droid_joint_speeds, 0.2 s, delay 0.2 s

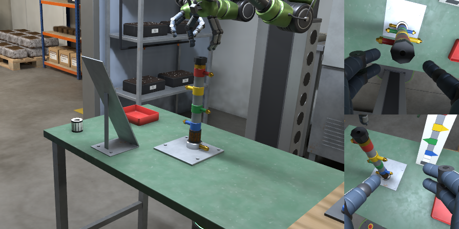R joints 12 -23 132 60 -95 47, 427 -133 385, 69 32 -64, 42 -91 0, 57, tips 0 -38 145, 12 37 146, -12 37 146. L joints -14 16 104 38 -100 124, 529 37 374, 0 0 -100, 11 -99 0, 57, tips 0 38 146, 12 -37 147, -12 -36 147. Torso joints 793. Base. Camera 1545 848 563, -70 -64 -32, -69 73 5

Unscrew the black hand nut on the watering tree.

[0.00, 0.00, 0.00, 0.00, 0.00, 0.00, 0.54, 0.000, 0.000, 0.000, 0.000, 0.000, 0.000, 0.000, 0.000, 0.000, 0.01, 0.07, -0.24, 0.13, -0.26, -0.58, 0.54, 0.000, 0.000, 0.000, 0.000, 0.000, 0.000, 0.000, 0.000, 0.000, 0.000, 0.000, 0.000, 0.00]
